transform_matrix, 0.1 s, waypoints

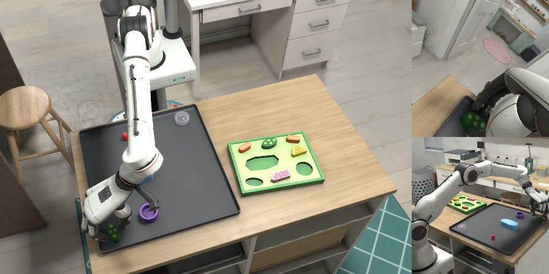R 770 -281 909, 0 0 -100, 10 -100 0, 38, tips 21 37 177, 33 96 178, 9 96 178, -14 57 94, -30 55 85. Base. Camera 1370 -208 2040, -58 21 -79, 33 94 0
matrix: 0.995 0.095 -0.004 0.770 0.095 -0.995 0.001 -0.281 -0.004 -0.002 -1.000 0.909; gripper: 0.038; thumb: 0.021 0.037 0.177; index: 0.033 0.096 0.178; middle: 0.009 0.096 0.178; ring: -0.014 0.057 0.094; little: -0.030 0.055 0.085
base: 0.000 0.000 0.000

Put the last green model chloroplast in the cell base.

matrix: 0.996 0.093 0.007 0.770 0.093 -0.996 -0.002 -0.282 0.007 0.003 -1.000 0.897; gripper: 0.034; thumb: 0.021 0.039 0.176; index: 0.033 0.094 0.178; middle: 0.009 0.094 0.178; little: -0.030 0.056 0.084
base: 0.000 0.000 -0.001
